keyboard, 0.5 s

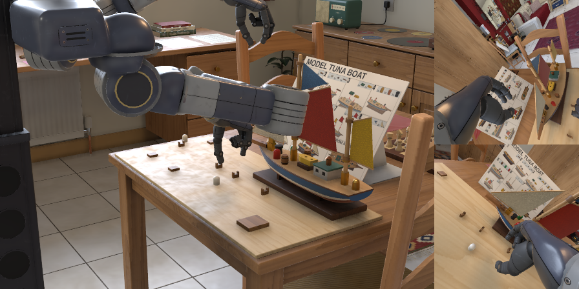R 35 542 1511, 5 100 4, 80 -6 59, 35, tips 15 11 124, 15 80 125, 6 44 74, -10 40 66, -21 39 60. L 101 278 1662, 18 98 -3, -97 18 15, 17, tips 15 -31 125, 24 -63 125, 6 -63 125, -10 -40 66, -21 -39 60. Base. Camera 651, 0 32 95, 100 1 0

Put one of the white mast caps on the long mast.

R> a20 f16 w22 k1 e2 j1 x10 thumb 0 6 0 index 0 -4 0 L> x1
